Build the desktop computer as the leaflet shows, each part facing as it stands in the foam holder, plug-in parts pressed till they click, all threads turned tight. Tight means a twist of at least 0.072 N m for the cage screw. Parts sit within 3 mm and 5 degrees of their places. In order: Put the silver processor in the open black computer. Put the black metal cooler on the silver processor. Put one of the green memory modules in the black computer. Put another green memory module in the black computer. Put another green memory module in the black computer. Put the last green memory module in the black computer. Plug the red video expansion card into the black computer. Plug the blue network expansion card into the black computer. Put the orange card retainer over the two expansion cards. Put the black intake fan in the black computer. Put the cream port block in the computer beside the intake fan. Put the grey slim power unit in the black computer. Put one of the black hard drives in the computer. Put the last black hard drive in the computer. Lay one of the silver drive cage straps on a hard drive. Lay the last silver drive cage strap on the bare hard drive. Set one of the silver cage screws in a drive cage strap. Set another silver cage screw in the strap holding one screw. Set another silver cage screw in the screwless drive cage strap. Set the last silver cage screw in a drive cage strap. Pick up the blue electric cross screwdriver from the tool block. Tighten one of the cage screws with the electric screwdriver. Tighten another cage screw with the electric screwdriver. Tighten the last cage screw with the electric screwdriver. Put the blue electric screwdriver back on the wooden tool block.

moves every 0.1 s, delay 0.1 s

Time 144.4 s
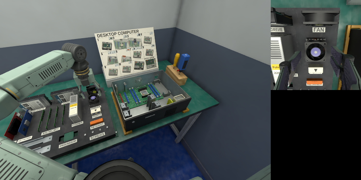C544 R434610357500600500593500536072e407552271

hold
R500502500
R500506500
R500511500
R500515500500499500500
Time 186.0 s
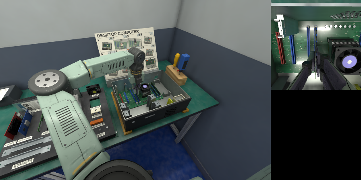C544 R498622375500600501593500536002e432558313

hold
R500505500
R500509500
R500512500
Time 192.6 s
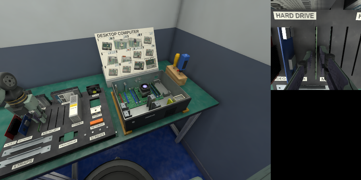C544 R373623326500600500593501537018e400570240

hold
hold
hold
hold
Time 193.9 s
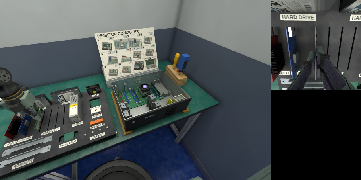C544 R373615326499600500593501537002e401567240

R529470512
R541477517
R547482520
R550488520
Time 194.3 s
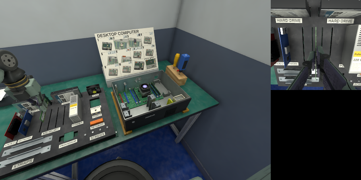C544 R386603331499600500593501537002e402560243

R552489521
R551491520
R553493521
R553495522e503496526
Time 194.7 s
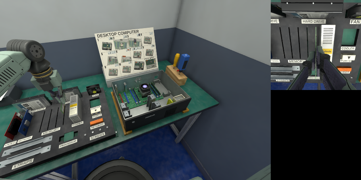C544 R408599340499600499593501537002e403555250

R552495522
R551496521
R552496521
R553497521
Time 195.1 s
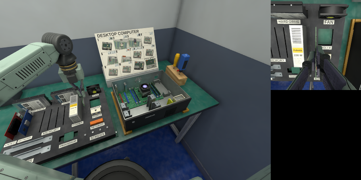C544 R431597349499600499593501537002e405552262

R551497520
R552497521
R551497521
R552498522
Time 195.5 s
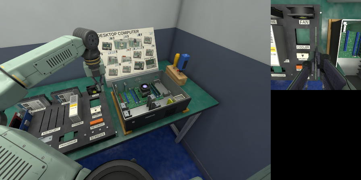C544 R453596358499600499593501537002e410548277

R551500521
R552505521
R550510520
R548519519e523509536
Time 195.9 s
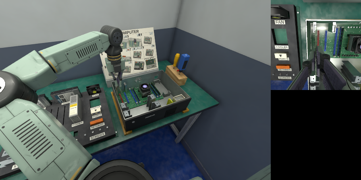C544 R475597367499600499593501537002e420546294

R542527517
R531535513
R520538509
R510532504
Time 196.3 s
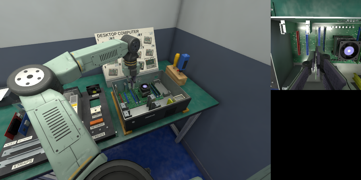C544 R491609373499600499593501537002e429550307

R503521501
R499510500
R499503500
hold
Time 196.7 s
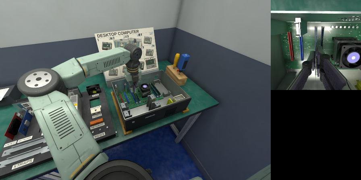C544 R493617374500600500593501537002e430555310

hold
R500502499
R500506499500500499500
R500511500
R500513500
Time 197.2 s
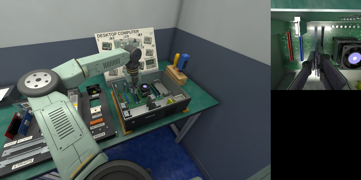C544 R493618373500600500593500537002e429555310

R500512500
R500509500
hold
hold
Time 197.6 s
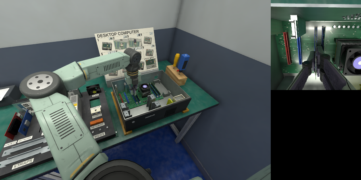C544 R493622374500600500593500537002e429557310

hold
hold
R500505500
R500509500
R500512500
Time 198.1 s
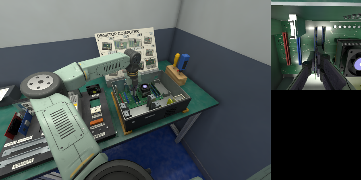C544 R493623374501600500593500537002e429558310

R500514500
R500512500
R500509500
R500505500
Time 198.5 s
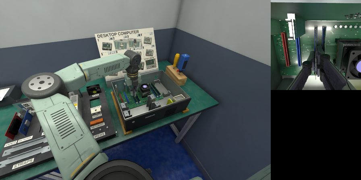C544 R493625374501600500593500537002e429559311

R500501500
R500499500
R500497500
hold
hold
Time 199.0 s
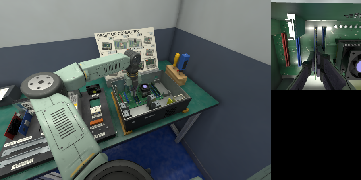C544 R493624373500600500593500537002e429558310

R500498500
R500499500500500500510
R500500500500500500503
hold
hold
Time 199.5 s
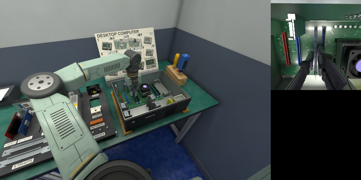C544 R493624374500600500593500537008e429558310

hold
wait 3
R500493500
R499485499
R496472498
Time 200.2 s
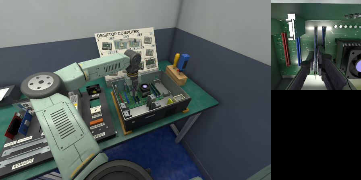C544 R493623374500600500593500537008e429558310

R490462496500500500522
R478460491
R466465486
R457473483
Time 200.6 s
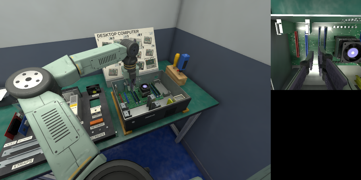C544 R488609372500600500593500536014e426551305

R452480481
R449486480e476500463
R449490479e478503464
R449494479e480504463
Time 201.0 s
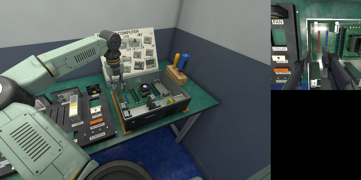C544 R469599364501600500593499537030e417548290

R448496479
R448498479
R448500480
R447502479
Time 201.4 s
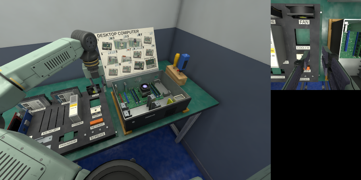C544 R447597355501600500593499536030e409550274

R449502479
R448503479
R449504480
R447504479
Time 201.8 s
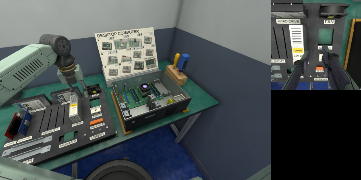C544 R425598346501600500593499536030e404553259

R449504480
R448505479
R448505479
R448505479
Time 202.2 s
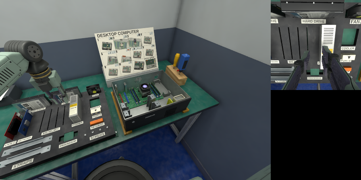C544 R402600337501600500593499536030e402556249

R449505480
R448506479
R449506479
R450506479
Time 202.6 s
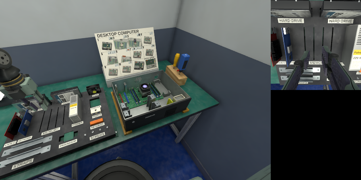C544 R380602328501600500593499536030e402559243

R450507480
R453508482
R458509484
R471508489
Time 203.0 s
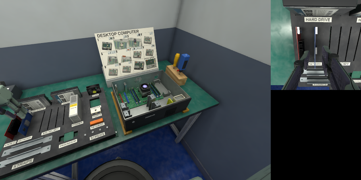C544 R358605319501600500593499537030e401561242

R483507494
R492504498
hold
hold
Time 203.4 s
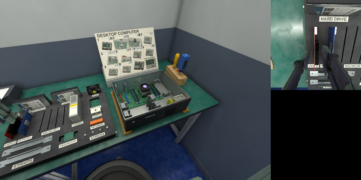C544 R349608316501600500593499536030e401562244

hold
R500502501
R500505501
R500511500
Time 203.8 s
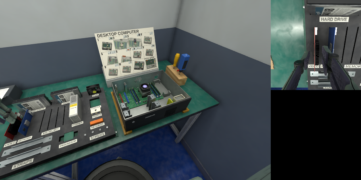C544 R349608316500600500593500537030e401562244

R500515500
R500518500501500501500
R500517501
R500512500
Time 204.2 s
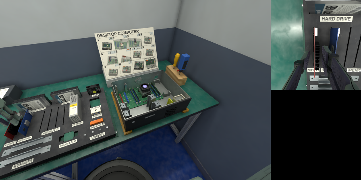C544 R349614316500600500593500536030e401565243

R500508500e499508499
R500504500
hold
hold
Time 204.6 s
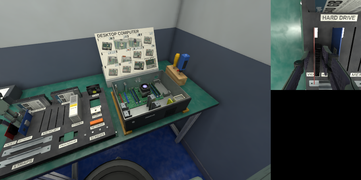C544 R349618316499600501593500536030e400568242

R500499500500500500470
hold
R500500500
hold
hold
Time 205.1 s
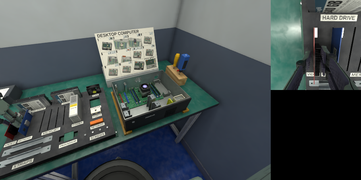C544 R349618316499600501593500536019e400568242

hold
hold
hold
hold
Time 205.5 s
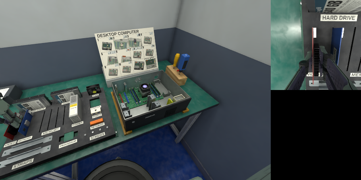C544 R349618316499600501593500536013e400568242

hold
R500494500
R500485500
R500473500
R503464501
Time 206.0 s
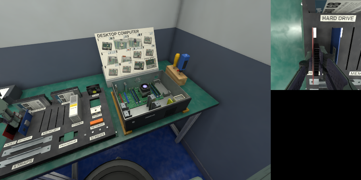C544 R349615316499600501593500537013e401567242

R513462506
R525463511
R538471516
R545480518
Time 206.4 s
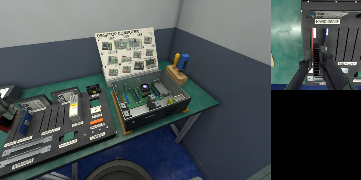C544 R355600319499600501593501537013e402559243

R550485520
R552489521
R551492521
R552494522
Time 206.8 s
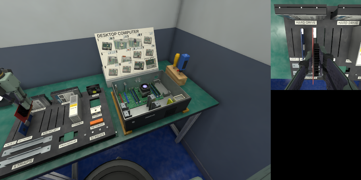C544 R375593327499600501593501537013e403554243

R551495522
R553496523
R552497521
R553498522
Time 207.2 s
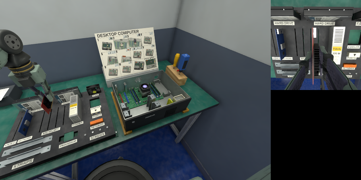C544 R397591336499600501593501537013e404551248

R553499522
R552499522e504497526
R553499522
R551499521
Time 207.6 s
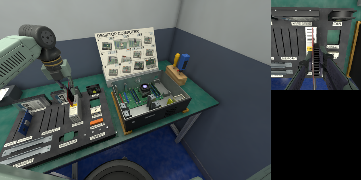C544 R420590346499600501593501537013e405548258

R553499522
R552499522
R552499522
R552499521
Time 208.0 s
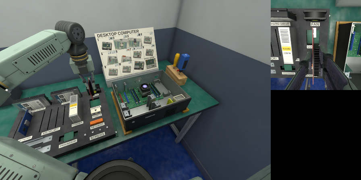C544 R442589355499600500593501537013e410545272

R553501521
R552504522
R545511519
R537518516
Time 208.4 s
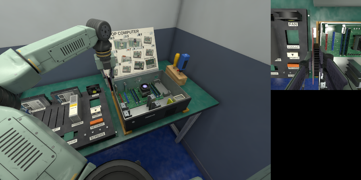C544 R465590364499600500593501537013e418542288

R521522509
R509524504
R502530500
R500535500
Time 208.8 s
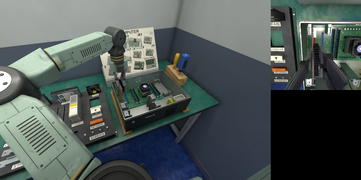C544 R475599368499600500593501537013e422545296

R499530500
R499520500e496512502
R500509499
hold
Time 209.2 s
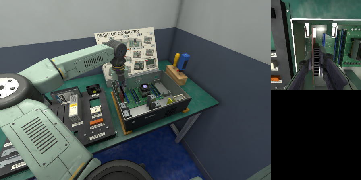C544 R475611368499600501593500536013e420551297

hold
hold
R500501500
R500504500
R500509500500501500500
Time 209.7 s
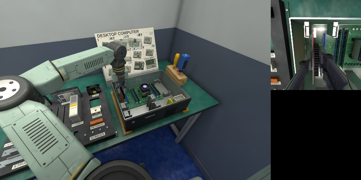C544 R475613368499600501593500537013e420551297

R500512500
R500510500
R500506500
R500503500
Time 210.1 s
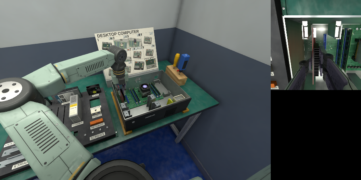C544 R475617368499600501593500536013e419553297

hold
hold
hold
R500502500
R500506500
